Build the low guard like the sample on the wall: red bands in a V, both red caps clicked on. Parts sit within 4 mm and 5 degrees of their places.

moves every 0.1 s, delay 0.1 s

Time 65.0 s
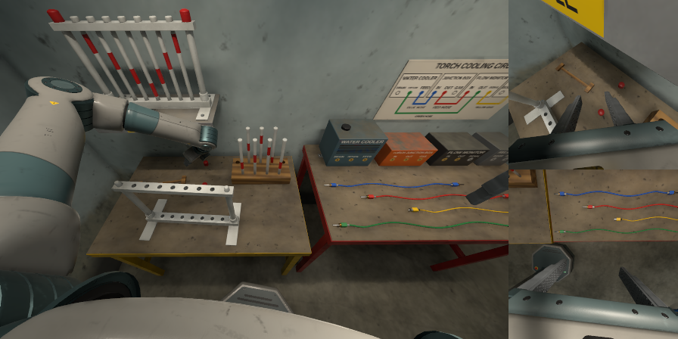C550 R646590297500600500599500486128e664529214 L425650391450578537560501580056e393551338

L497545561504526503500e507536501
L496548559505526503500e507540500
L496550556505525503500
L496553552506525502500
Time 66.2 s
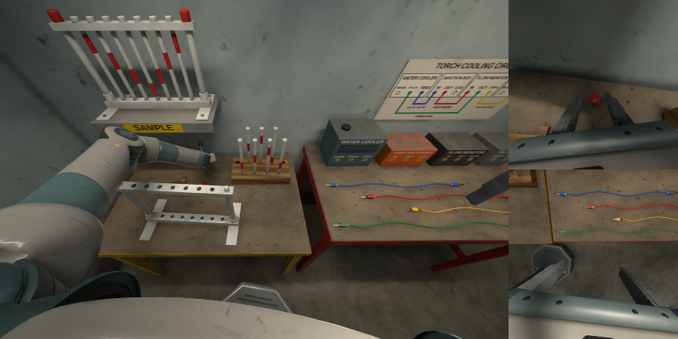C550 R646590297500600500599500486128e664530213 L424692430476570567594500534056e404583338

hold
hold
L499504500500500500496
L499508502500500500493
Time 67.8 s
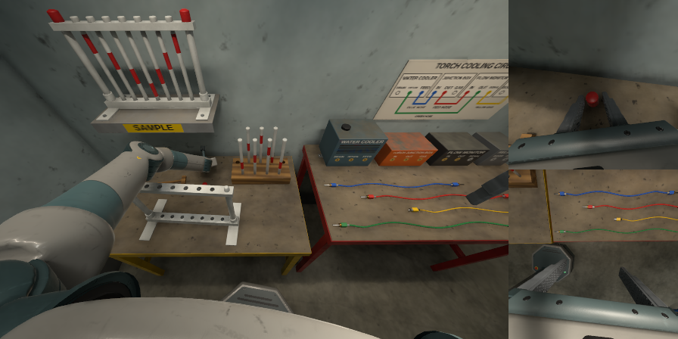C550 R646590297500600500599500486128e664530214 L422704435476570568594500533030e413595336

L499500499500500500490
L498499499500500500490
L498499499500500500490
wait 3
L499493499
L499485499
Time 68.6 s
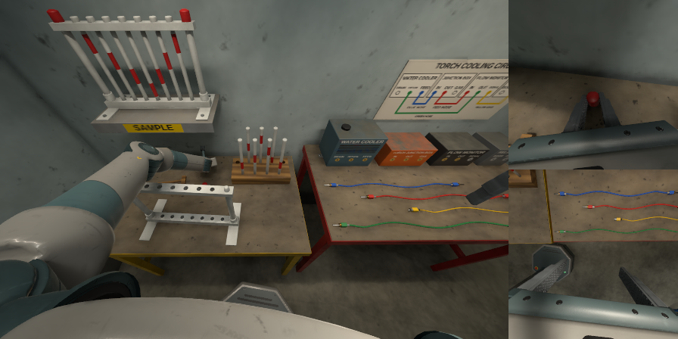C550 R646590297500600500599500486128e664529214 L422704435476570568594500533029e413595336

L499469498
L497455496
L490442490500501500500e461449503
L482436482e449447495
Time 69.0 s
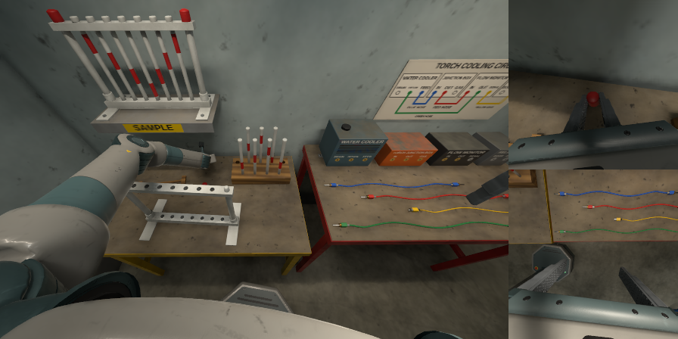C550 R646590297500600500599500486128e664529213 L422695435476569568594500533029e409589337

L474435474500502500500e437451484
L468437469500503499500
L465439465500503499500
L465440462500504499500e434465462
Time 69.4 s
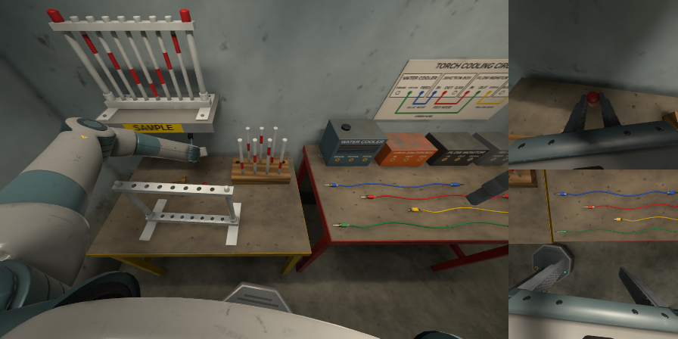C550 R646589297500600500599500486128e664530214 L413673426478569569595500531029e385569332

L466442459500504500500e437468457
L467443457500504500500e440471452
L468445454500504500500
L468447451500504500500e445476443
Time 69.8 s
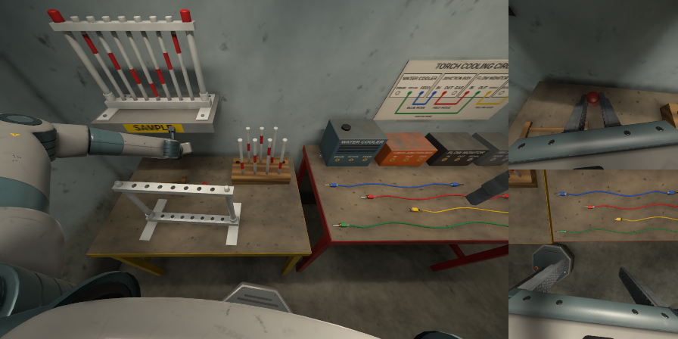C550 R646590297500600500599500486128e665530214 L404658415481569569596500527029e370562322

L469449448500505500500e447485436
L470451446500506500500e450489431
L471451445500506500500e454489428
L472451445500507500500
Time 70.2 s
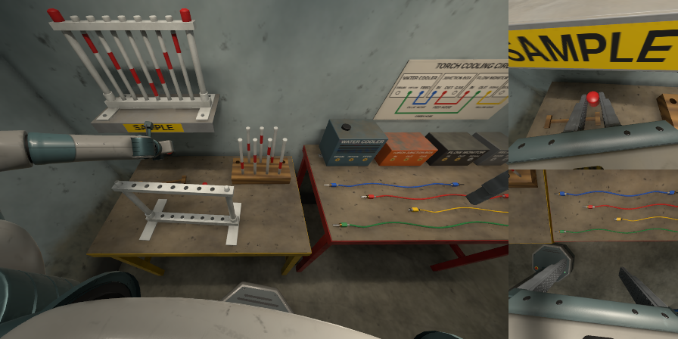C550 R646589297500600500599500486128e665530214 L395642400484570570598500522029e353555302

L474451444500507500500
L476452443500508500500
L477456440500509500500
L477462437500510500500
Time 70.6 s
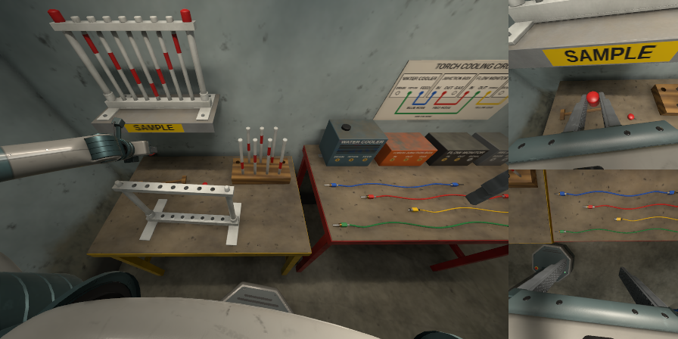C550 R646590297500600500599500486128e665529214 L387627383490570571599500515029e341553278

L477470433500510500500
L476479430500511500500e493518398
L477488429500510500500e500516399
L479495432500510500500e507514406
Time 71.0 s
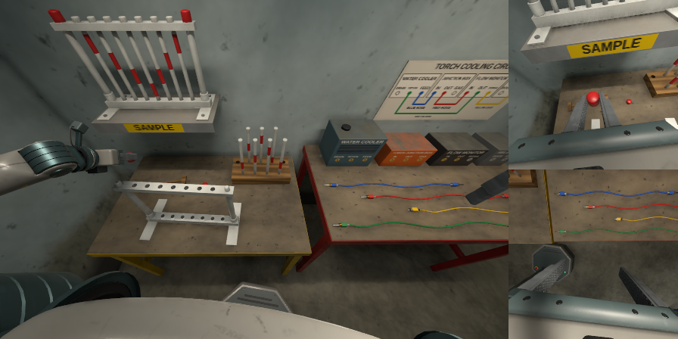C550 R646590297500600500599500486128e665529214 L380618362497570571600500504029e335557248

L483501443500508499500e510506424
L488507457500506500500
L492511474
L496514487
